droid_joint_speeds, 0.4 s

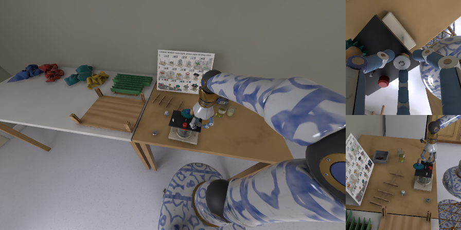R joints -67 -10 -50 122 -8 65 -171, 362 66 146, 0 1 -100, -98 -21 0, 35, tips 0 -25 147, 22 13 146, -22 12 147. Torso joints 405. Base. Camera 16 159 624, 63 7 -77, 11 -99 0

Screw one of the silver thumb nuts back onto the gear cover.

[0.00, 0.00, 0.00, 0.00, 0.00, 0.00, 0.00, 0.91, 0.000, 0.020, -0.009, -0.023, -0.014, -0.010, 0.024, -0.014, -0.010, 0.000, 0.000, 0.000, 0.000]
